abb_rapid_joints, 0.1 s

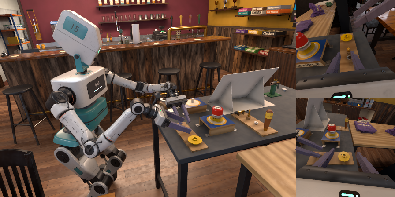R joints 47 18 -17 96 -148 74 2, 696 -158 126, 80 33 -50, 38 -92 0, 93. L joints 62 17 -46 68 -106 58 -28, 685 -5 50, 43 -69 -58, -85 -53 0, 42. Torso joints 262. Base. Camera 745 -932 618, -26 88 -41, 96 26 -6
T_ROB_R: MoveAbsJ [46.8,17.6,-16.7,95.6,-147.5,74.2,1.8], vmax, fine, tool0;
T_ROB_R: g_MoveTo 93.0;
T_ROB_L: MoveAbsJ [62.2,17.4,-46.0,67.7,-105.9,57.9,-28.1], vmax, fine, tool0;
T_ROB_L: g_MoveTo 42.0;
Set_torso [262.5];
Set_base [0.0,0.0,0.0];

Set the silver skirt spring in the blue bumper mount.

T_ROB_R: MoveAbsJ [46.7,17.5,-16.8,95.5,-147.6,74.2,1.8], vmax, fine, tool0;
T_ROB_L: MoveAbsJ [60.9,17.5,-46.1,70.3,-107.1,57.9,-26.5], vmax, fine, tool0;
